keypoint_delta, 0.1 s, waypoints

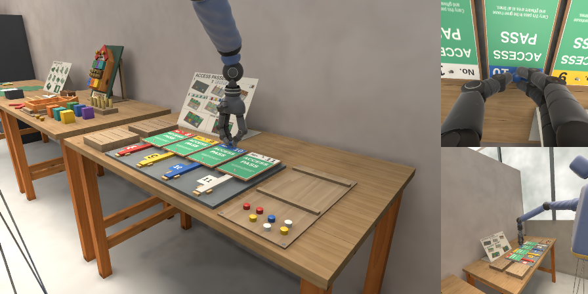R 42 391 1132, -1 100 0, -73 0 68, 6, tips 0 -15 176, 15 13 177, -15 14 178. Base. Camera 444, 0 35 94, 100 1 0

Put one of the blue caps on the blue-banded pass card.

R503507501497501505506501497t500507497i500495498m500494498 B500500500
